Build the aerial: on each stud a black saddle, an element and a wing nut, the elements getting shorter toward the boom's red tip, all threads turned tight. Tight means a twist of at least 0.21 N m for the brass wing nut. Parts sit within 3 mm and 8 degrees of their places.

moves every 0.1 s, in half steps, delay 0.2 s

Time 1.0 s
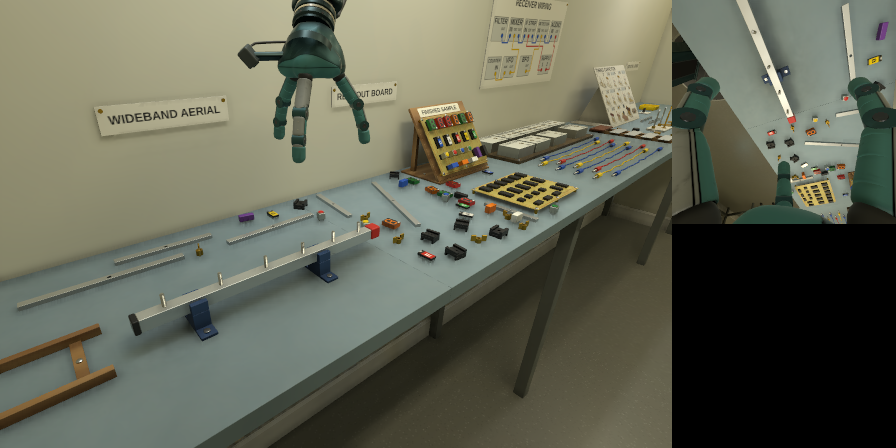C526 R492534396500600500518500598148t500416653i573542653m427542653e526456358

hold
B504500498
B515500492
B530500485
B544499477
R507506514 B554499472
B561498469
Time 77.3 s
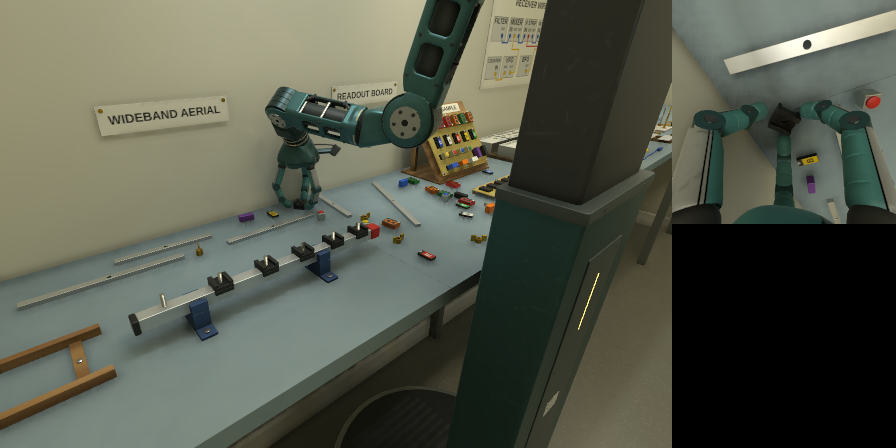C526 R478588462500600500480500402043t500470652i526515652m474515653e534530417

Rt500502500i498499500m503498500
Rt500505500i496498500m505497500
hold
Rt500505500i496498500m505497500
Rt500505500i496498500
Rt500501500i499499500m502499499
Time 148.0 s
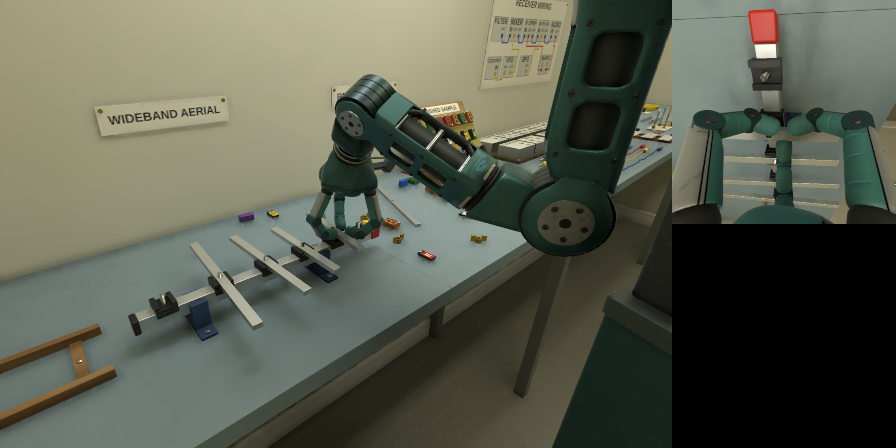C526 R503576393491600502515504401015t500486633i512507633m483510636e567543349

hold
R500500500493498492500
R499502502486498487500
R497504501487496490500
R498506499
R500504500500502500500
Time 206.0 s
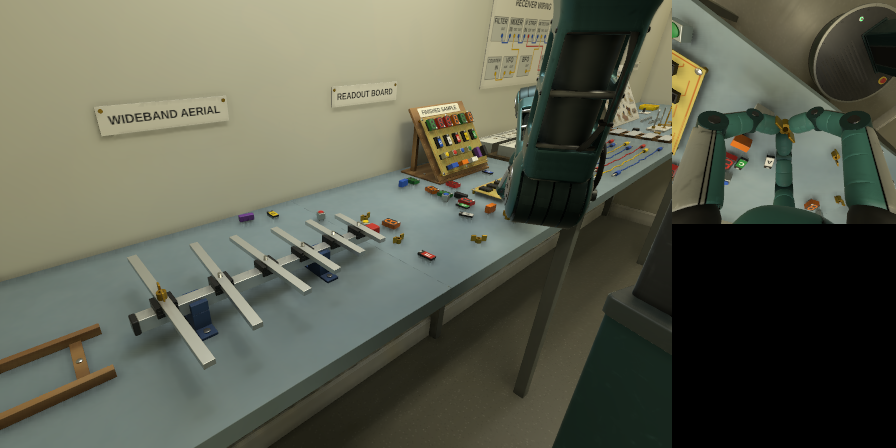C526 R601581435501600502430502428007t500487636i513507636m492505636e568542362

R411480501529536500500
R404478502533542504500
R399476499535544514500
R396476496536544521500
R395478493535546529500t500504498i492495494m506498496
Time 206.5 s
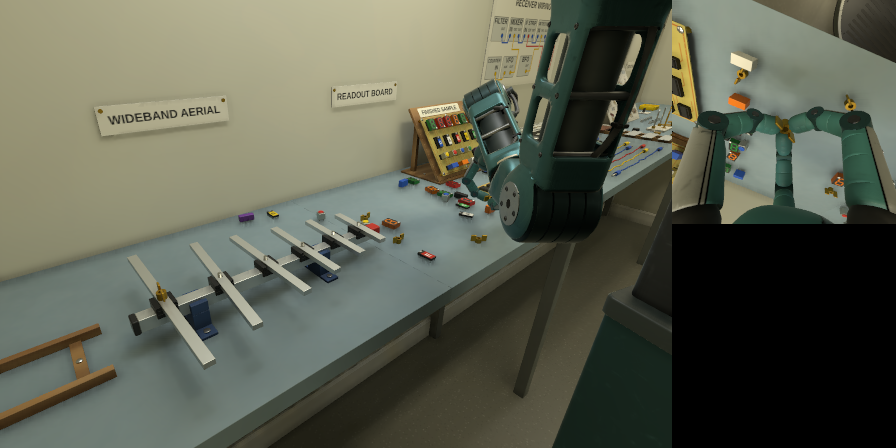C526 R580576437505597525412516456007t500487636i513507636m492505636e564543352

R392476490535546538500
R392476485531544547500
R394476482528542555500
R396476478522538561500
R399478475518534566500m506498496
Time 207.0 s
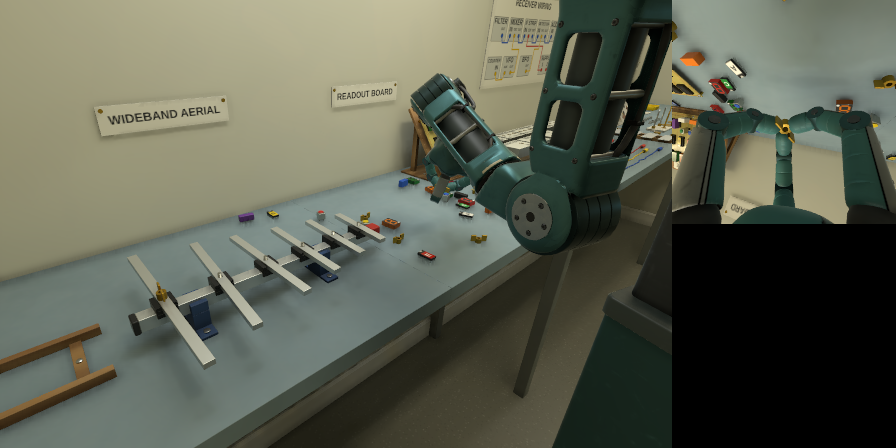C526 R552569435493584554400494496008t500487636i513507636m492505636e565543347

R405478472510530569500m506498496
R407478468504526572500m506498497
R410478465497522573500m506498497
R411480463490520575500m506498497
R415482460478518571500m506498496
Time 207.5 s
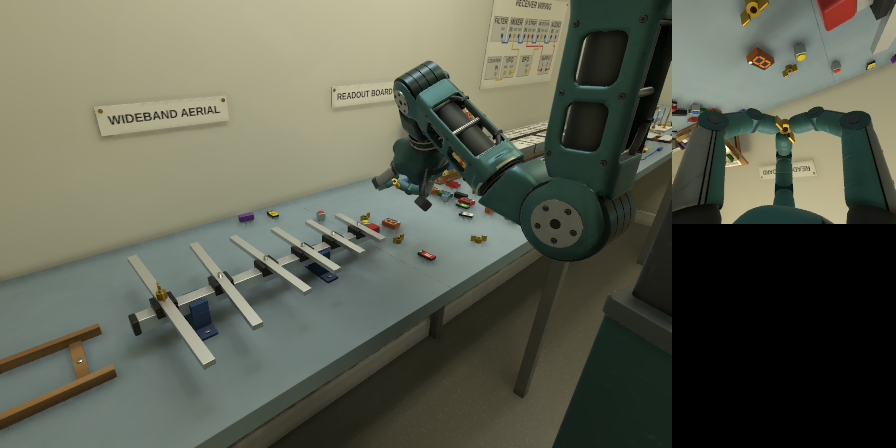C526 R526563428467564569423439520008t500487636i513507636m492505636e568542345

R415484456468516569500m506498496
R416492452458514562500m506498496
R416500448450514556500m506498496
R418506444443516546500m506498496
R421508441438518538500m506498496
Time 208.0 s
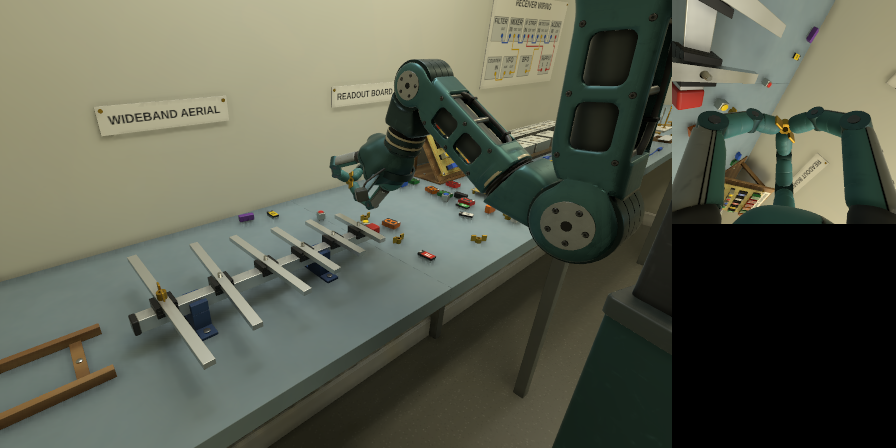C526 R504559416445555563472417548008t500487636i513507636m492505636e570542344

R426510437432520528500m506498497
R428510436430522518500m506498496
R431508435430526507500i491495493m506498496
R434506434432528495500m506498496
R437506431434532485500m506498497
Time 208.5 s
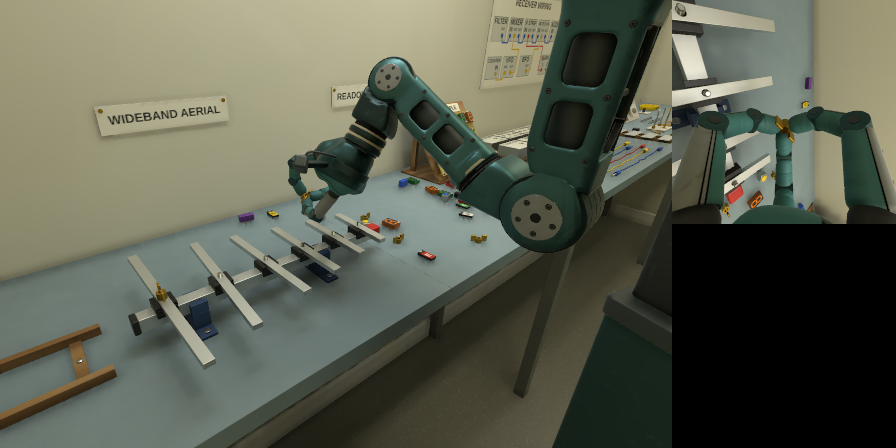C526 R485562400440569540504453588008t500487636i513507636m492505636e564543350

R440508430439534479500i492495494m506498496
R442508425450540470500i492495494m506498496
R443508418458544463500m506498496
R446510413467548458500m506498496
R448512412475548455500m506498496
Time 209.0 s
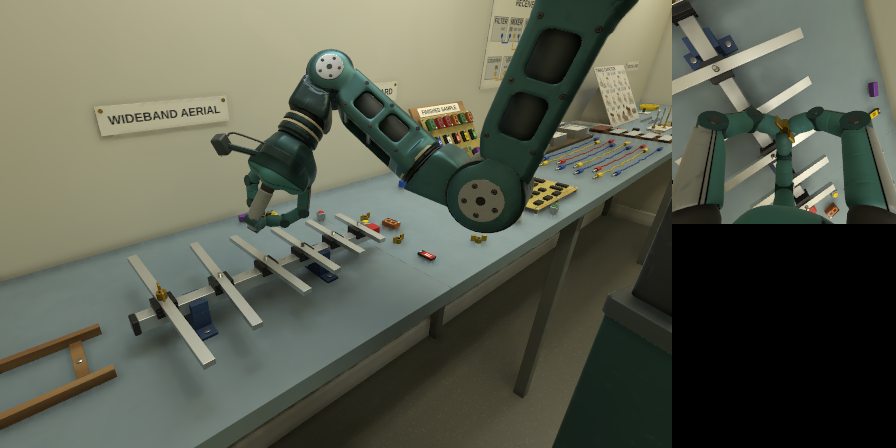C526 R470565381465592514532497595007t500487636i513507636m492505636e549541359

R458520425485542460500i491495493m506498496
R471528445494532471500m506499496
R486530467497520483500m506499497
R495526487i492495494m506499497
R501516498t500503498i492495494m506499497
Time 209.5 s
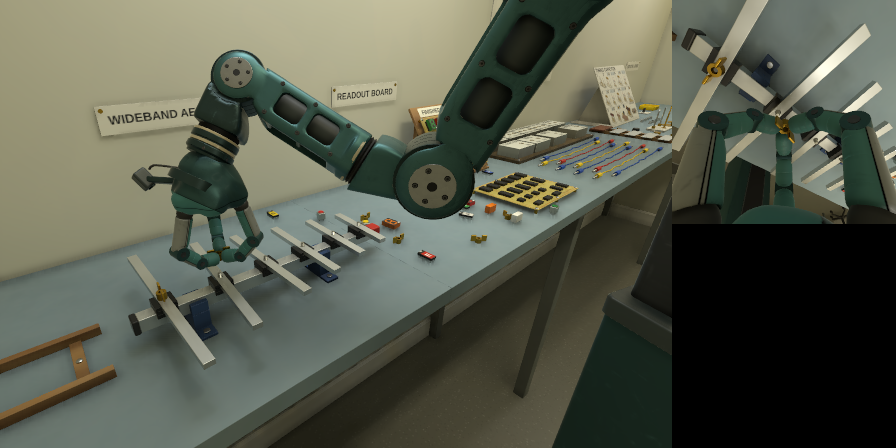C526 R460571362501600506562495578008t500487636i513507636m492505636e531536359

Rm506499497
Ri491495493m506499496
Rm506499496
Rm506499497
Ri492495494m506499497
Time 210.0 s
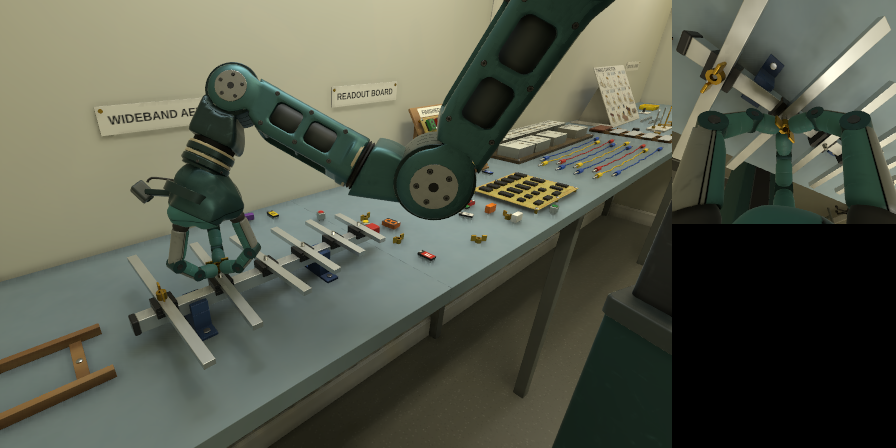C526 R460574361502600505564495577008t500487636i513507636m492505636e531536358

R500500500502500501500i492495494m506499497
R500506500i492494494m506499497
R500510500i491494493m506499497
R502508501i491494493m506499497
R500504500500506500500i492495494m506499497
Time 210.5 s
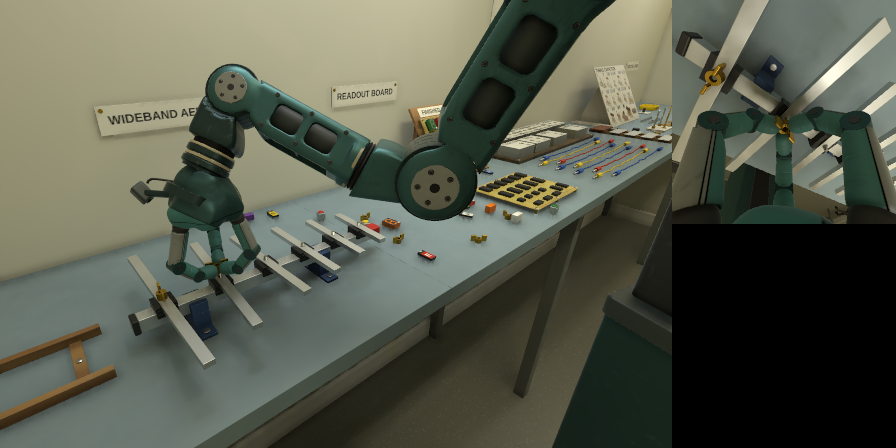C526 R460575361502600506564494577008t500487636i513507636m492505636e531536358

R500502500500534500500i492495494m506499497
R498502499500564500500i492494493m506499496
R498500499500578500500m506499496
R496500498501576503500i492495494m506499496
R496500498501550503500i492495494m506499497
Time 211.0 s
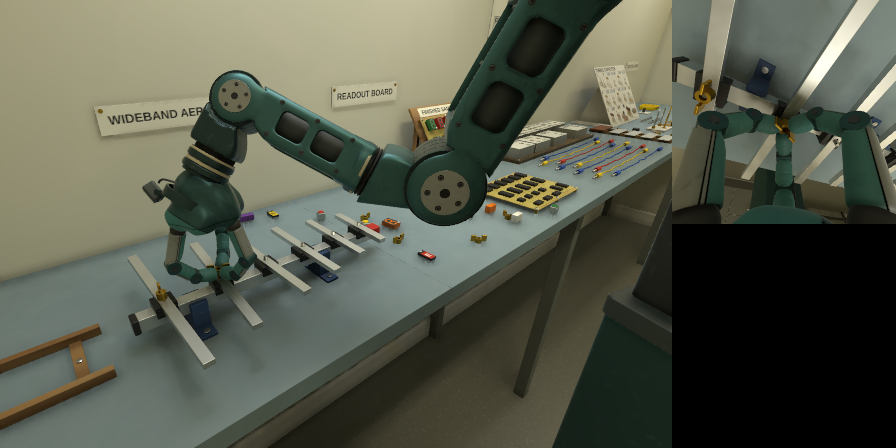C526 R460576361504600505584494554008t500487636i512507636m492505636e534537356

Ri492495494m506499497
Ri492495494m506499497
Ri492495494m506499497
Rt500503499i494496496m505499498
Rt500501499i498498498m502500499
Rt500499500i501500500m499500500
Rt500498500m499501500
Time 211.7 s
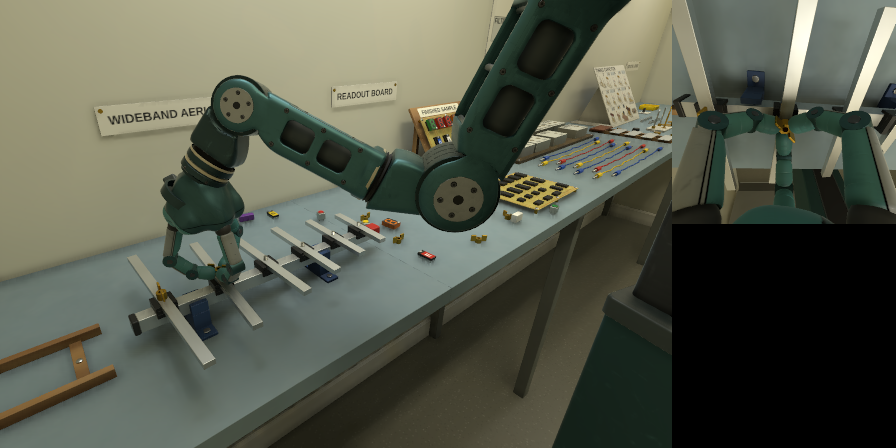C526 R460576361504600504596495528009t500487636i513508636m491505637e536538354

Rt500498500i501501500m498501500
Rt500497500i502501500m498501500
Rt500494500i505503499m493504499
Rt500487501i510506500m488507500
Rt500490500i508504500
Rt500495500i504502500
hold
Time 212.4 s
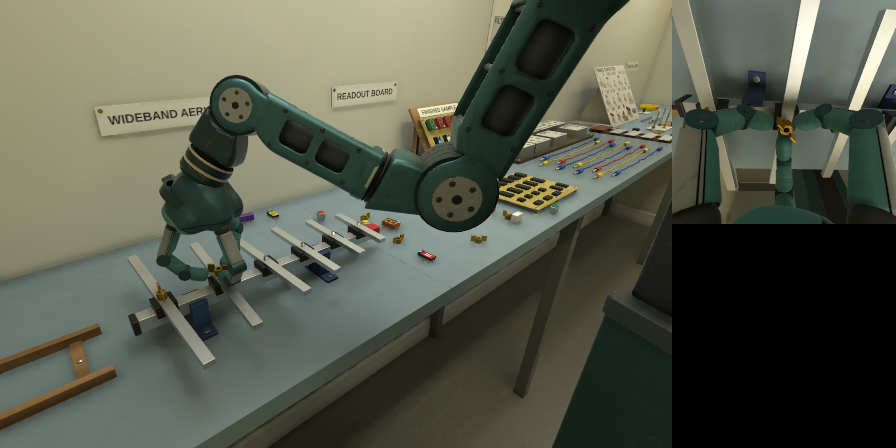C526 R460576361504600504596495528029t500476637i521512636m482510636e536538354

hold
R503498499
R517494488496500505500
R526490481491500509500
R517492501
R500496529
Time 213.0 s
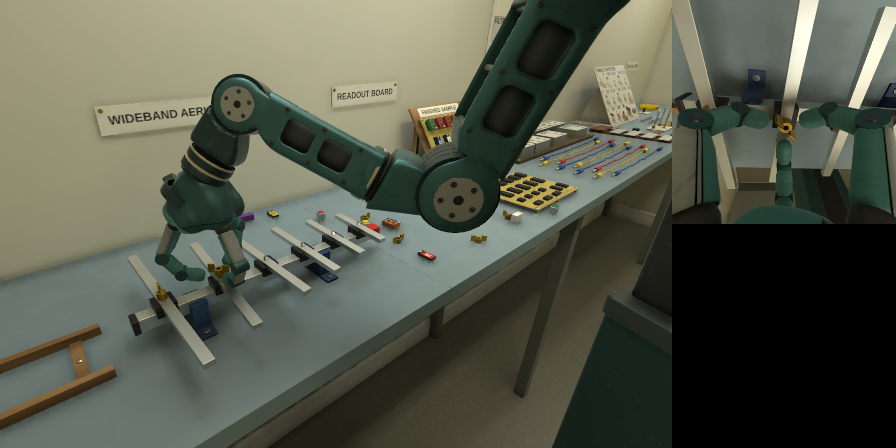C526 R461575360503600503596496528036t500474636i523513636m478513637e537538354

R488500545
R482502543
R476500518
R472500485
R469500466
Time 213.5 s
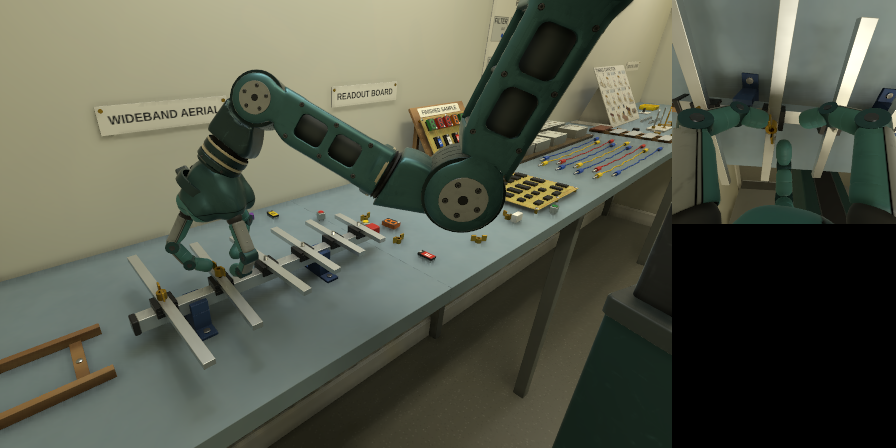C526 R461574365500600500596500528036t500473637i523513636m478513637e538539356

R471498462
R496498470
R524500482
R544502490
R547500493
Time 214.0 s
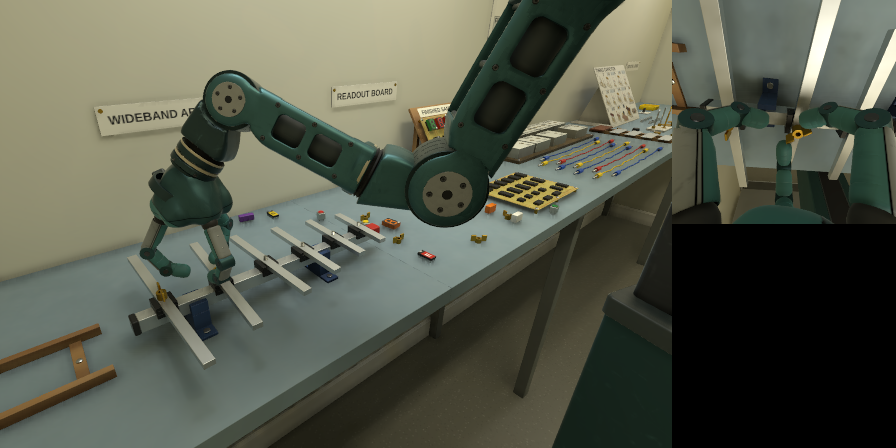C526 R455574360500600501596500528036t500473636i523513636m477513637e534537355

R530500512
R505500531
R486500544
R480502544
R476502520
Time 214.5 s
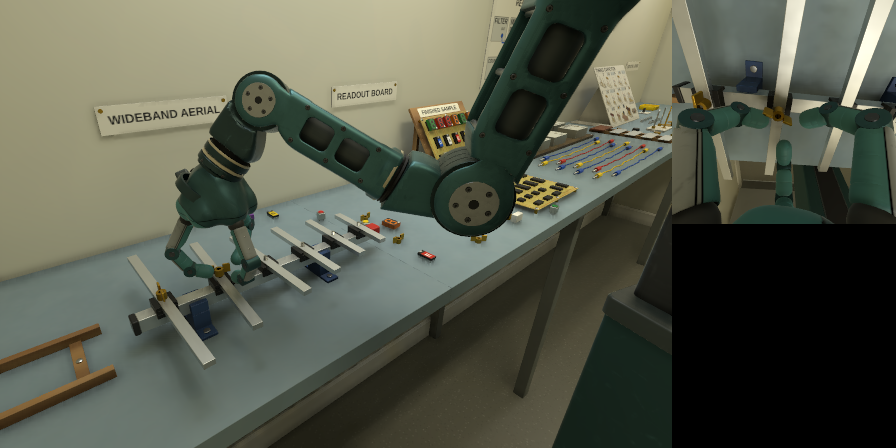C526 R463574361500600500596500528036t500473637i523513636m477513637e540539355

R473500487
R469498466
R471498462
R495500469
R524500482
